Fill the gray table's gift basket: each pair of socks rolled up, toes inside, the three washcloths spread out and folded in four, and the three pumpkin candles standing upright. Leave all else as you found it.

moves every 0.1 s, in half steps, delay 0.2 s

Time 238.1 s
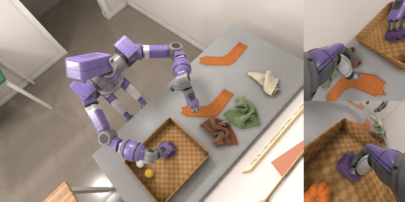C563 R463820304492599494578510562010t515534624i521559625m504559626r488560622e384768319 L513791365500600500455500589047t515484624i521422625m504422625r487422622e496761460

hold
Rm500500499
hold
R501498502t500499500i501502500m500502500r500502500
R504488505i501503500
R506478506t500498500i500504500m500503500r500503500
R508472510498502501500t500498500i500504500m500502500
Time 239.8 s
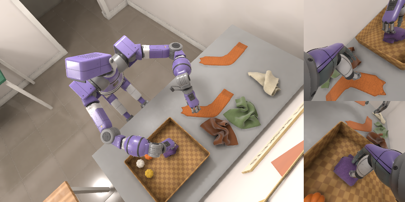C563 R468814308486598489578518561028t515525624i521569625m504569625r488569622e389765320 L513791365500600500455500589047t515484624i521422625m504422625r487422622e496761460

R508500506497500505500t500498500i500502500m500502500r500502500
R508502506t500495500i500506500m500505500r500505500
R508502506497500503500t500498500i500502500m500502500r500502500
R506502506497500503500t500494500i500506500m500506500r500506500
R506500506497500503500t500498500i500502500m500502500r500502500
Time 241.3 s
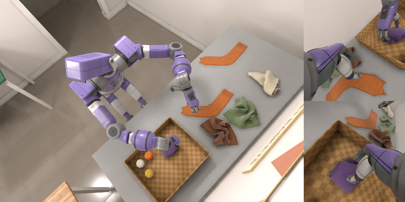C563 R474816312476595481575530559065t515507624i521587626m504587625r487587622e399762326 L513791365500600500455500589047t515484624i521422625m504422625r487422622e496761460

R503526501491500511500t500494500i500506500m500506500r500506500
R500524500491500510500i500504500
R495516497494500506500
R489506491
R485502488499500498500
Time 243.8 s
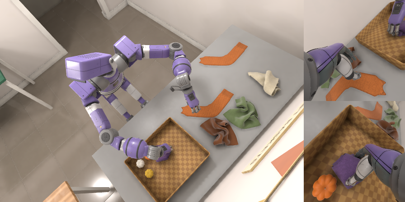C563 R458822300475595480575532558084t515497624i521596626m504596626r487597622e386766319 L513791366500600500455500589047t515484624i521422625m504422625r487422622e496761460

hold
Rm500500499
R500502500502500499500t500501500m500501499r500496500
R500502500503500497500t500506501i500497501m500499500r500495500
R501502502i500497500
R503502503501500502500t500505500r500498500
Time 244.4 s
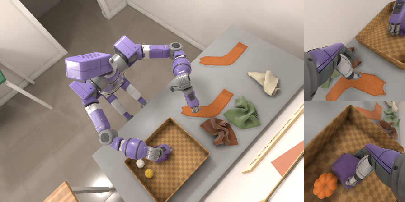C563 R458823300476595481575531558083t515498624i521596626m504596625r487594622e386766319 L513791365500600500455500589047t515484624i521422625m504422625r487422622e496761460

R505502503497500505500t500502500i500499500m500499500
R506502504496500506500t500502500i500498500m500499500r500498500
R506502504494500506500t500503500i500498500m500498500r500497500
R505502503494500508500
R505502503496500508500i500499500m500499500r500498500
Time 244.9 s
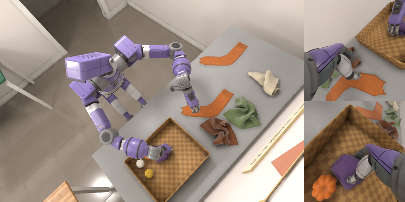C563 R459823301474594480574533558073t515504625i521591626m504593625r487591622e387766319 L513791366500600500455500589047t515484624i521422625m504422625r487422622e496761460

R503504503496500506500t500503500i500498500m500498500r500498500
R503504503494500506500r500497500
R505504503494500506500t500503500i500499500m500498500
R505504503494500508500i500498500m500498500r500497500
R503506503494500508500t500503500m500498500
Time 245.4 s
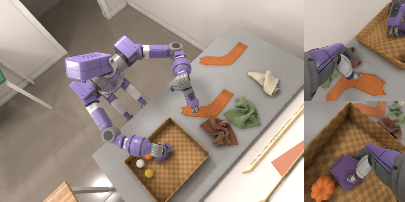C563 R460822302469592476572539557066t515508625i521588626m504590625r487587622e390765321 L513791366500600500455500589047t515484624i521422625m504422625r487422622e496761460

R503506503494500506500i500499500m500498500r500497500
R503506503494500506500t500503500i500499500m500498500
R503506503494500508500t500503499i500499500m500498500r500497500
R503504503494500508500t500504499i500499500m500497500r500497500
R503504501t500504499i500498500m500497500r500496500
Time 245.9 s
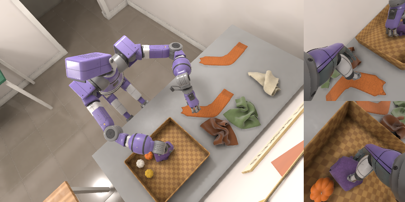C563 R461822303464589472570545555058t515511625i521584626m504586625r487583622e394764323 L513791366500600500455500589047t515484624i521422625m504422625r487422622e496761460

R500504500497500503500t500505500i500497500m500496500r500496500
Rt500504500i500497500m500496500r500496500
Rt500504500i500497500m500496500r500497500
Rt500504500i500497500m500497500r500496500
Rt500504500i500497500m500497500
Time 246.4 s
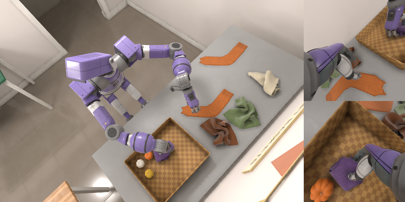C563 R462823303461587470569549554048t515517624i521579625m504581625r488577622e397763324 L513791365500600500455500589047t515484624i521422625m504422625r487422622e496761460

Rt500504500i500497500m500497500r500497500
Rt500504500i500497500m500497500r500497500
Rt500498500i500499500r500502500
Rt500497500
Rt500497500
Rt500498500
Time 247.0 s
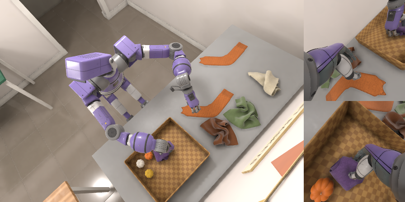C563 R462823303461587470569549554040t515521624i521575625m504576625r488573622e397763324 L513791365500600500455500589047t515484624i521422625m504422625r487422622e496761460

hold
Rt500497500i500502500m500502500r500502500
R503498501503500497500t501498500
R505494503506500494500t500498500i500503500m500503500r500503500
R505492503506500492500i500503500m500503500r500503500
R505492503506500492500t500499500i500503500r500503500
R505484503506500492500t500499500m500502500
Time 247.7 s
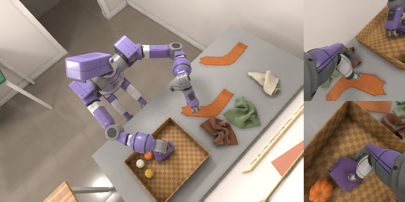C563 R462822304463589472570546555048t515515624i521577625m504578625r487578622e396763324 L513791365500600500455500589047t515484624i521422625m504422625r487422622e496761460

R503476503504498494500m500501500
R501470502504500494500
R499468498504500494500m500499500
R499466498504500494500
R498466501t500501500i500499500r500499500
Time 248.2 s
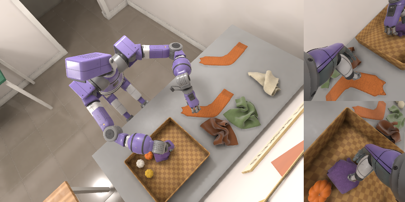C563 R463818304469592476572539557052t515514624i521580625m504580625r487581622e393762322 L513791366500600500455500589047t515484624i521422625m504422625r487422622e496761460

R498466501503500497500e490482491
R499466498504500494500
R499478498
hold
hold
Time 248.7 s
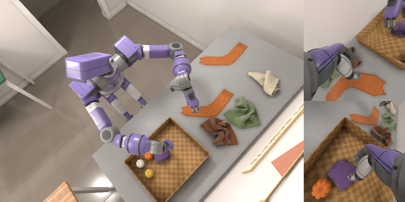C563 R463809304473594479574534558050t515514624i521579625m504580625r487580622e391759320 L513791366500600500455500589047t515484624i521422625m504422625r487422622e496761460

hold
R498498501500504500500t500501500i500499500r500497500
R496494501501508497500t500506500i500497500m500498500
R490488501502514493500t500502500i500498500
R485484501503518491500t500503500i500498500
R481480500503524491500t500505499i500496499m500498499
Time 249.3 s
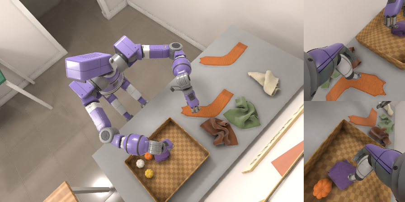C563 R463807304474594480576533556048t515516624i521578625m504579625r487578622e389759319 L513791366500600500455500589047t515484624i521422625m504422625r487422622e496761460

R482478502504528488500t500500499i500499500m500498500
R480474503504530486500t500498500m500499500
R478476503504528488500
R477476501504528488500
R479476501506530485500
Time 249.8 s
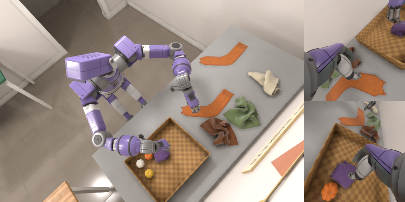C563 R459802305480597487589523539042t515519624i521576625m504576625r487577622e377760314 L513791365500600500455500589047t515484624i521422625m504422625r487422622e496761460

R479474501506530485500
R478476503504528488500e450494489
R478474503504530488500
R478476503504530488500
R482478502504526488500
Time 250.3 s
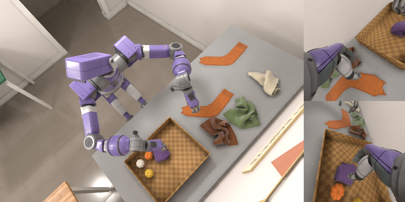C563 R453796306490599495598511515044t515517624i521576625m504576625r487577622e364761310 L513791365500600500455500589047t515484624i521422625m504422625r487422622e496761460

R485482501503522491500
R488488502502516493500
R492490503503510495500
R496496501501504497500
hold
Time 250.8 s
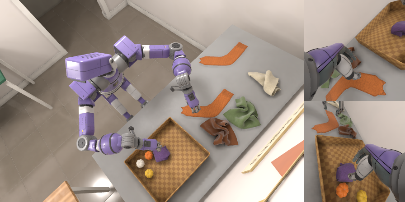C563 R449790307499600500600501493044t515517624i521576625m504576625r487577622e353760309 L513791365500600500455500589047t515484624i521422625m504422625r487422622e496761460

hold
hold
R501500510500502500500t500505500i500495500m500495500r500494500 L504500501t500497500i500501500m500501500r500502500
R506500523500504500500 L511502501500498500500t500492499i500504500m500502500
R508504544500508500500t500505500i500495500m500495500 L520502502500494500500t500497500i500501500m500501500
R512506559500510500500t500501500i500499500m500500501 L528504503500494500500t500501500
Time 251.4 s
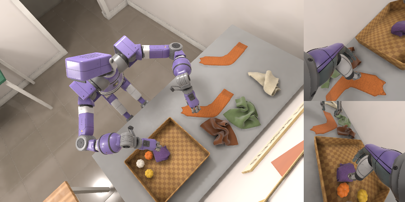C563 R449790307500600500600500491042t515518624i521575625m504575625r487576622e353760309 L513791366500600500455500589046t515484624i521423625m504422625r487422622e496761460

R515506577500512500500t500505499i500497499m500499500 L535504505500492500500
R517506587500514500500t500499500i500499500 L542504505500490500500
R519508593500516500500t500504499i500497499m500498499 L544504506500490500500
R519508593500516500500t500500501i500501500m500499500e551506508 L544506506500492500500
R519506595500516500500t500503500i500499500 L544506504499490498500
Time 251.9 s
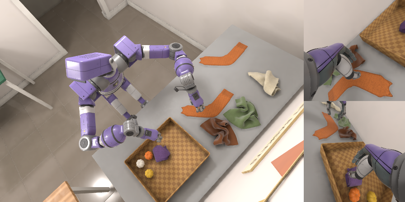C563 R452791324500600500598500482031t515524624i521569625m504571625r488571622e358763310 L521792366500600500449500586043t515482624i521424625m504424625r487423622e496761459

R519506595500516500500t500504500i500498500m500499500 L544506504499490498500
R519506595500514500500t500499500i500501500m500500501 L544506506500490500500
R517506589500514500500m500501500 L542504507500490500500
R515506582500514500500m500501500 L537504504499492498500
R513506570500512500500 L530502502499494498500
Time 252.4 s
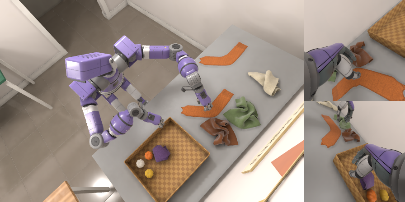C563 R457793348500600500595500468027t515527624i521568625m504569625r488571622e374765314 L532793368499600500442500582043t515482624i521424625m504424625r487423622e496761457

R511504551500508500500 L522502503500494500500
R506502532500504500500 L515502501
R503502516 L509502501
hold
hold
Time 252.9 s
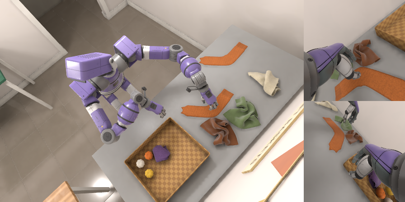C563 R460794364500600500591500459031t515524624i521570625m504570625r488571622e388768321 L540794369500600500438500578043t515482624i521424625m504424625r487423622e496761455

hold
B500501500
B500503501
B500505502
B500508502
B500512503
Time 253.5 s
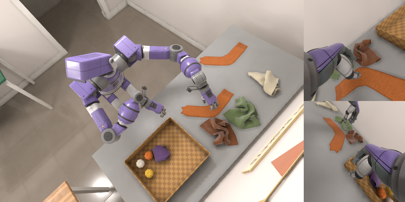C563 R460794365500600500591500459031t515524624i521570625m504570625r488571622e389768321 L540794369500600500438500578043t515482624i521424625m504424625r487423622e496761456

B500515504
B500517505
B500520505
B500523506
B500525507
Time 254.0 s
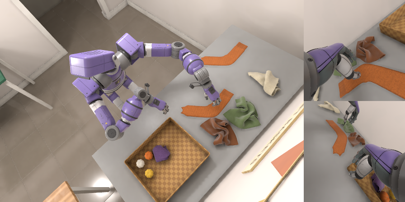C563 R466794371500600500592500460031t515524624i521570625m504570625r488571622e395768326 L546794376500600500437500577043t515482624i521424625m504424625r487423622e500761462

B500527508
B500529508
B500532509
B500534509
B500535510
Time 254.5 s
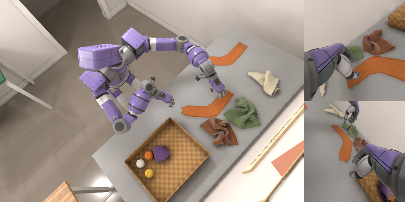C563 R477794382500600500593500463031t515524624i521570625m504570625r488571622e407768336 L556794390500600500435500576043t515482624i521424625m504424625r487423622e509761475

B501537510
B501538510
B500539510
B499540511
B500541512
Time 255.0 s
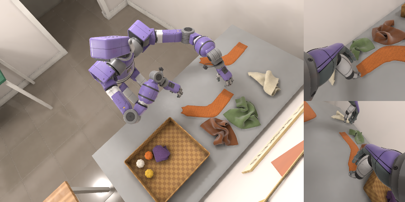C563 R491794400500600500594500466031t515524624i521570625m504570625r488571622e423768351 L571794410500600500432500573043t515482624i521424625m504424625r487423622e520761493

B500541512
B500542512
B500542511
B500542511
B500540511
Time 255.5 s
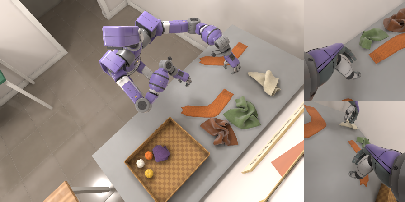C563 R507794420500600500595500470031t515524624i521570625m504570625r488571622e441768368 L586794433500600500429500570043t515482624i521424625m504424625r487423622e532761514

B500541512
B500539511
B500539511
B500537510
B500535510
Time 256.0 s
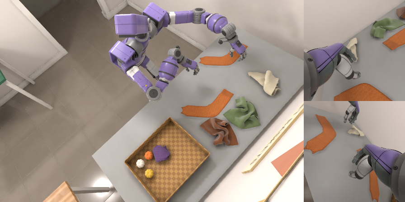C563 R523794441500600500597500474031t515524624i521570625m504570625r488571622e459768387 L601794458500600500426500567043t515482624i521424625m504424625r487423622e544761536

B500534509
B500533509
B500531508
B500528508
B500526507
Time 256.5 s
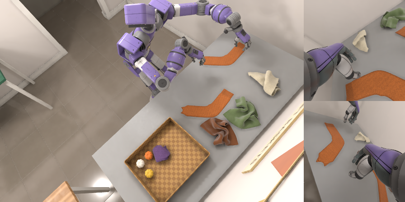C563 R535794460500600500597500477031t515524624i521570625m504570625r488571622e473768403 L612794479500600500424500565043t515482624i521424625m504424625r487423622e553761555

B500523507
B500521506
B500519505
B501516504
B501513503
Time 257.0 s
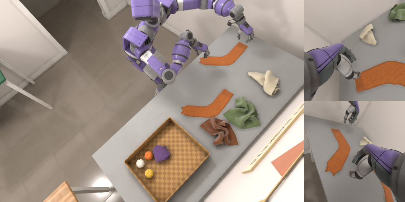C563 R543794473500600500598500480031t515524624i521570625m504570625r488571622e483768415 L620794495500600500422500563043t515482624i521424625m504424625r487423622e558761569

B500510503
B500507502
hold
hold
R499500498
